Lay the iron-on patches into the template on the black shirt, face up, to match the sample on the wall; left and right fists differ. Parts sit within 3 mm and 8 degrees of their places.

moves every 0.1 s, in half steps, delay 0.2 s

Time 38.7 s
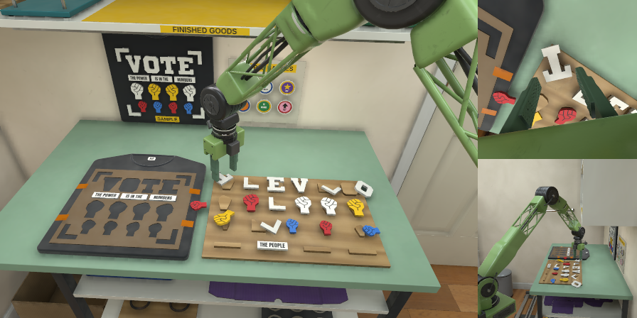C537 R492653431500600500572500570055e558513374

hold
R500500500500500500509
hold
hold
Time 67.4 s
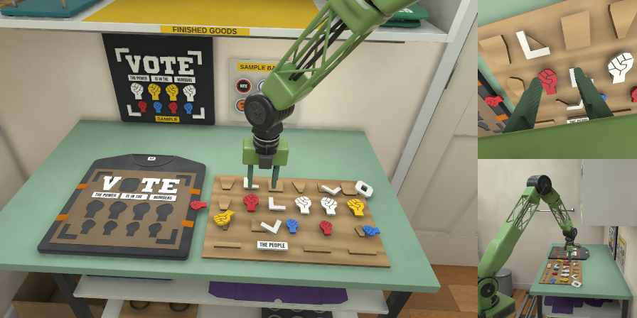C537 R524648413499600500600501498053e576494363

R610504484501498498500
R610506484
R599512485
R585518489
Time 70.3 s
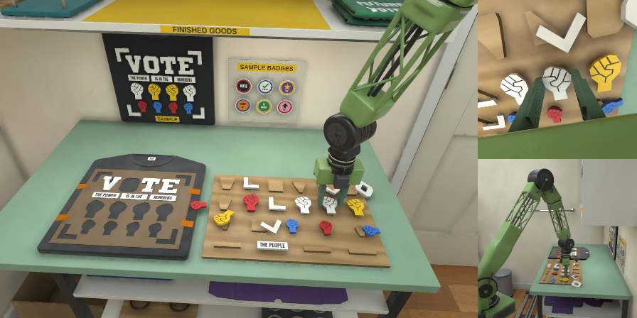C537 R565656407500600500600500499043e594488368

R492486500
hold
hold
hold
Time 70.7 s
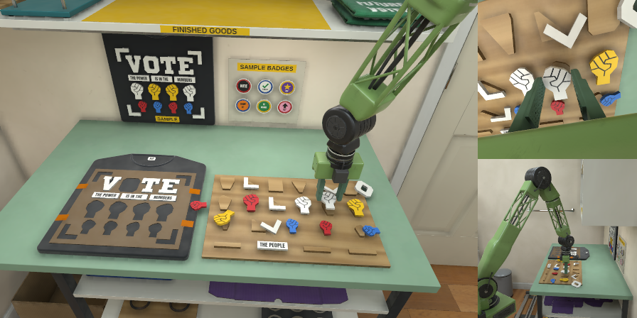C537 R563653407500600500600500499043e595486365

R490494499
R475490500
R454486498
R434486498
R411488497
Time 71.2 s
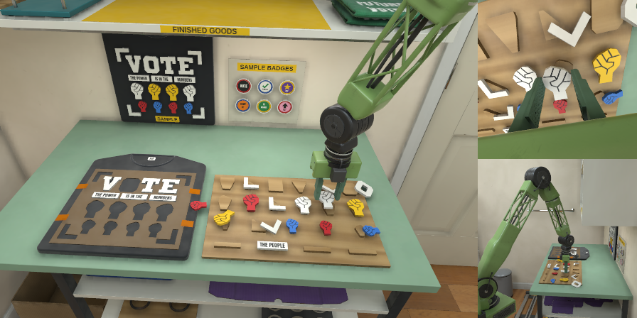C537 R560652407500600500600500499043e593486364

R394490498
R388494496
R388496496
R390498497
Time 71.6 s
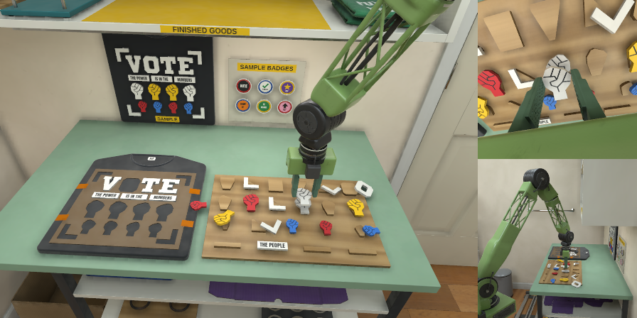C537 R540649406500600500600500499043e582490360

R388500496
R388500496
R387502498
R389500499
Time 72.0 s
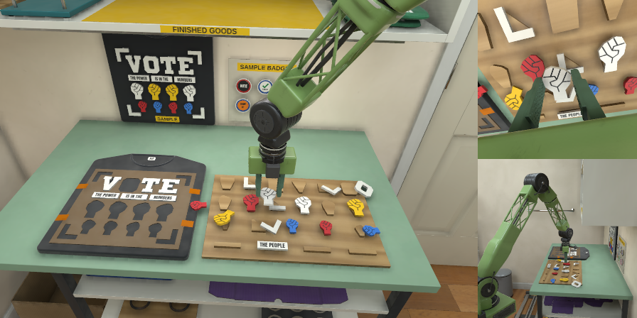C537 R516649405501600500600499499043e569496359

R390500497
R388500496
R388502496
R388502496
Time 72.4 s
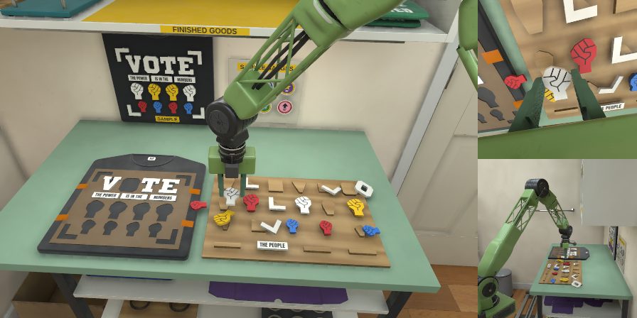C537 R492649405501600500600499499043e556504358

R390500497
R390500497
R390500497
R388502496
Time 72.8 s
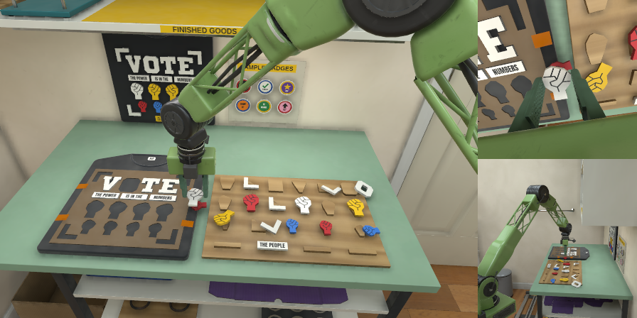C537 R468649404501600500600499499043e543515357

R388502496
R388502496
R389502499
R388504496
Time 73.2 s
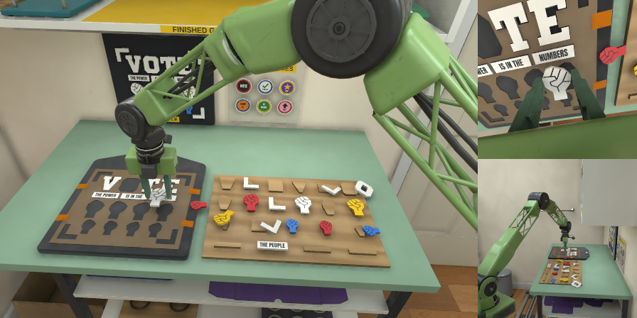C537 R444649403501600500600499499043e530529356

R390510497
R402518499
R416524499
R435524499
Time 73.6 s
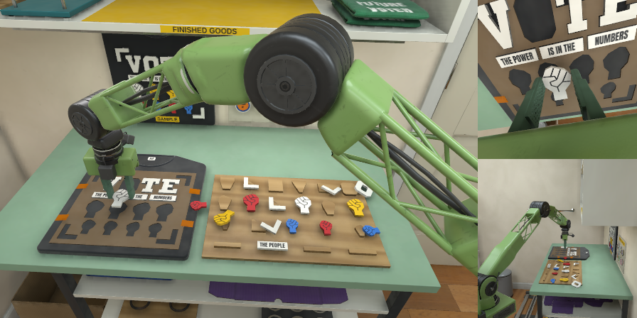C537 R420650403501600500600499499043e516548356

R454524498
R473518500
R484510499
R492506500
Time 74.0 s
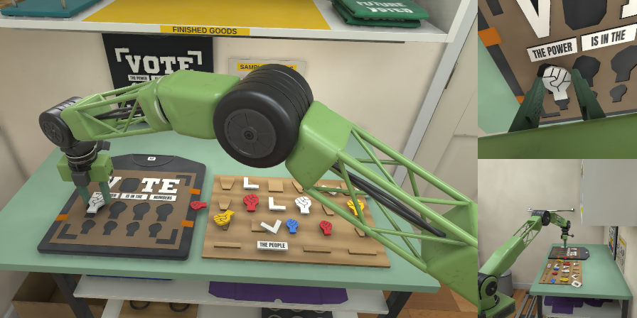C537 R408655402501600500600499499043e509561356

hold
hold
hold
hold
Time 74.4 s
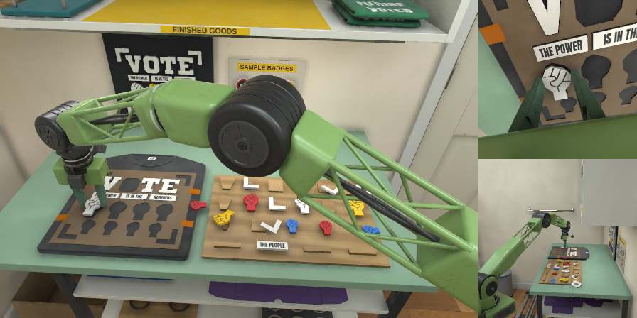C537 R406656402500600500600500499043e508563356

R500504500
R500508500
R500510500
R500510500
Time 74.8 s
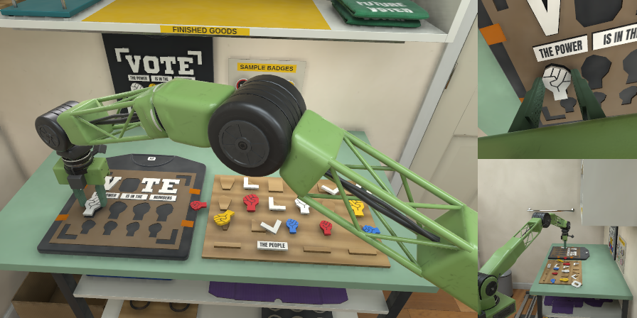C537 R406657402500600500600500499043e508563356

R502508501
hold
R500502500
hold
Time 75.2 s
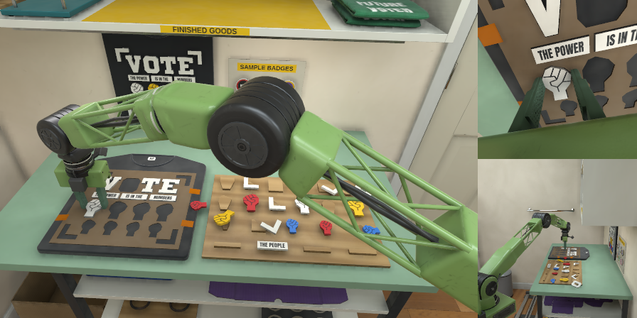C537 R407658402500600500600500499043e508563356

hold
hold
R500500500500500500504
hold
R500500500
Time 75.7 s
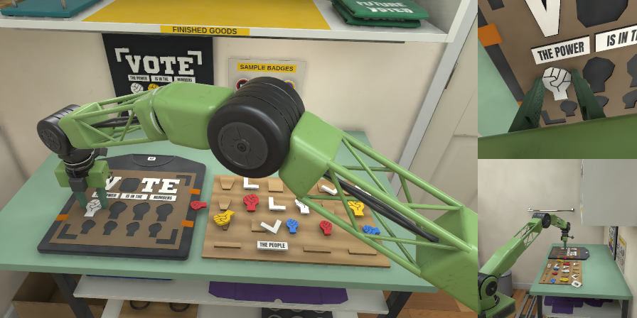C537 R406659402500600500600500499044e508563356

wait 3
R500488500
R503476499498498499500
R509468499498486499500
R518468497498470499503
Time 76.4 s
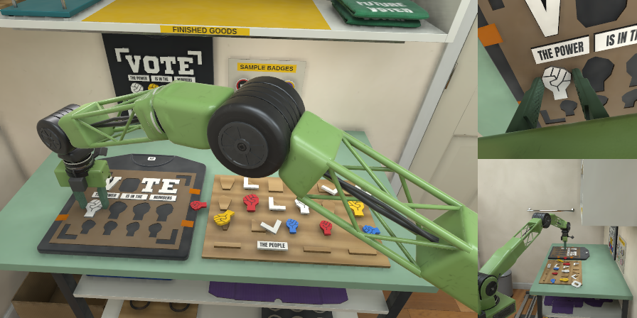C537 R407657402500600500600500500047e508562356

R535470494496454499500
R552474493494442500500
R569482494494436500500
R582488492494436500500
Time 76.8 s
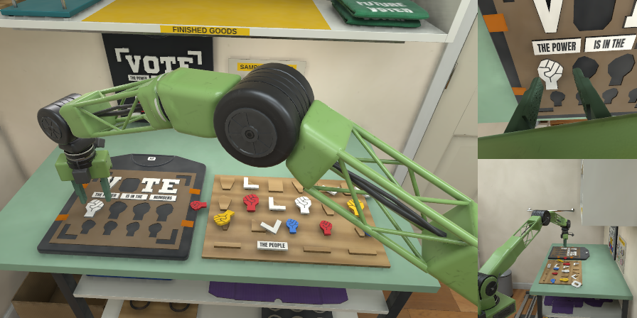C537 R412650401501600498597500525050e513552356

R587496489492436500500
R587498489491436501500
R586500491493434502500
R586498491493436502500
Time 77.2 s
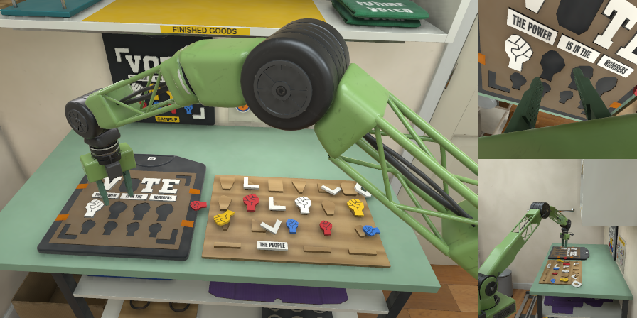C537 R429648399502600493574503567050e524537356

R587498489491436503500
R587500489491436503500
R587498489492436504500
R585498491492436506500
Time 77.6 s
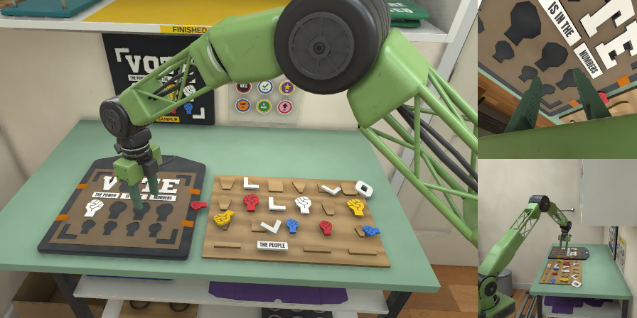C537 R448649397503599489535509593050e534524357

R586500491490436505500
R587500489490436505500
R585504489489436507500
R585506491491436508500
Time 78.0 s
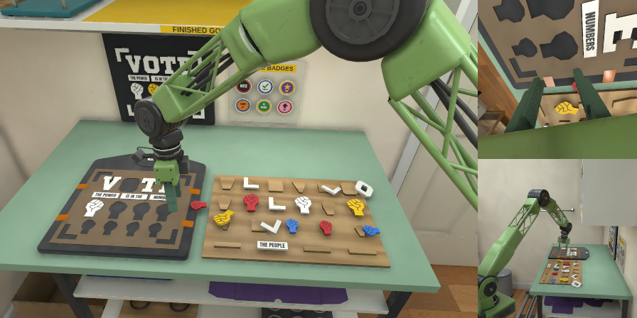C537 R467648395505599485488516598050e543515357

R576512492491436510500
R566518491489438509500
R550522495489444507500
R537520497491450508500
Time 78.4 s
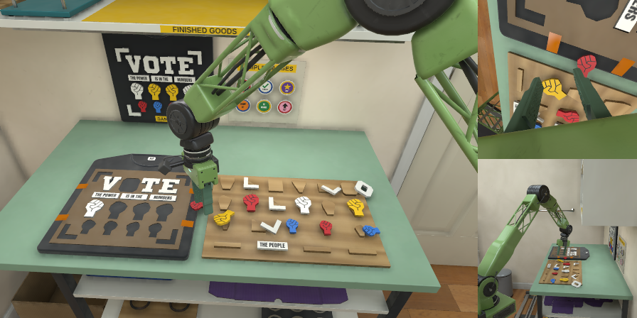C537 R484650393506598481443520580050e551510359

R522514496494464506500
R513508498496476505500
R504504499
hold
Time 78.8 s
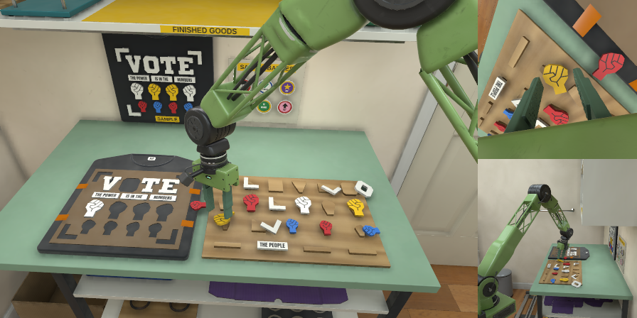C537 R491654392508597477420520557050e552510361

hold
hold
R499502497
R495504494
R498506493
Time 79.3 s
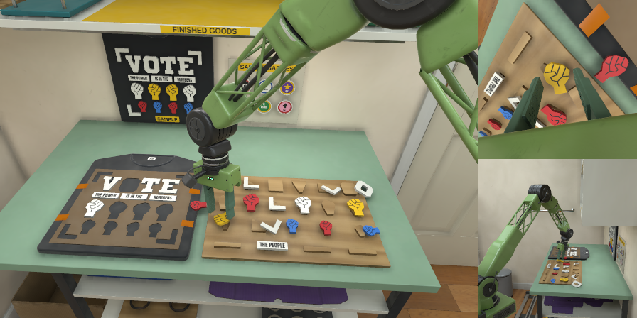C537 R491654392508597477418519554050e552510361

R499508496500498500500
R501512498
R501514498
R501512496
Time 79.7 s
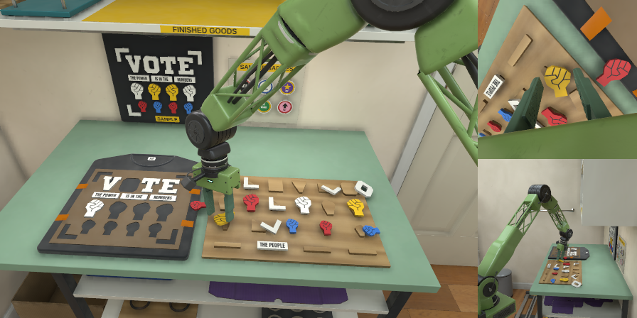C537 R491656391508597477418519554050e551510361

R501508498
hold
hold
R501500498500500500492
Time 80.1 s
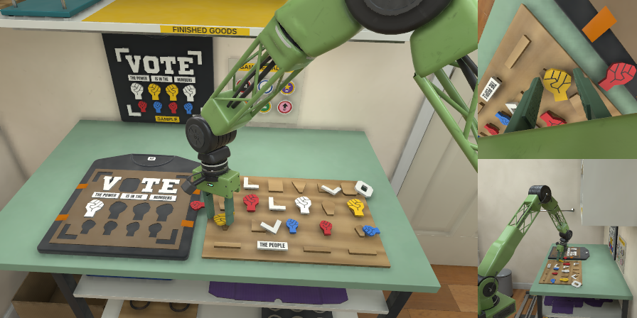C537 R491658391508597477418519554050e550511361

hold
R500500500
hold
R500496500
